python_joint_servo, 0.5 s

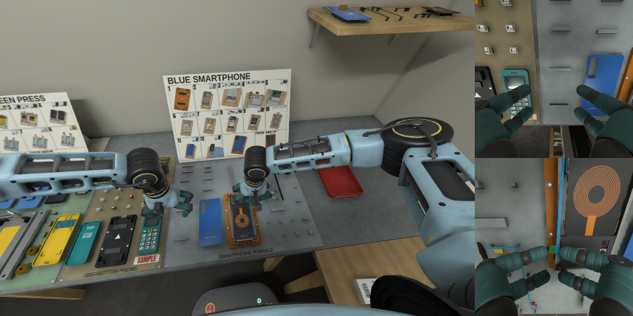R joints 84 33 -111 106 74 -67 -12, 422 -97 18, 7 0 -100, 1 100 0, 13, tips 18 -15 110, 19 14 109, -19 13 108, -19 -13 108. L joints 100 47 -119 122 -96 68 -16, 380 157 75, 0 0 -100, -1 -100 0, 60, tips 19 38 120, 19 -38 120, -19 -38 120, -19 38 120. Torso joints 687. Base. Head -8 50. Camera 130 -10 600, 64 -8 -77, -13 -99 0
right.servo_j([1.464, 0.578, -1.937, 1.850, 1.284, -1.176, -0.205])
right.gripper.move(0.013)
right.move_thumb(0.018, -0.015, 0.110)
right.move_index(0.019, 0.014, 0.109)
right.move_middle(-0.019, 0.013, 0.108)
right.move_ring(-0.019, -0.013, 0.108)
left.servo_j([1.737, 0.820, -2.075, 2.127, -1.681, 1.186, -0.285])
left.gripper.move(0.060)
left.move_thumb(0.019, 0.038, 0.120)
left.move_index(0.019, -0.038, 0.120)
left.move_middle(-0.019, -0.038, 0.120)
left.move_ring(-0.019, 0.038, 0.120)
torso.move(0.687)
base.move(0.000, 0.000, 0.000)
head.move(-0.131, 0.872)

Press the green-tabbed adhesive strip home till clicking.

right.servo_j([1.477, 0.585, -1.928, 1.862, 1.295, -1.188, -0.207])
right.gripper.move(0.015)
right.move_index(0.019, 0.016, 0.109)
right.move_middle(-0.019, 0.014, 0.108)
right.move_ring(-0.019, -0.015, 0.109)
left.move_ring(-0.019, 0.039, 0.120)
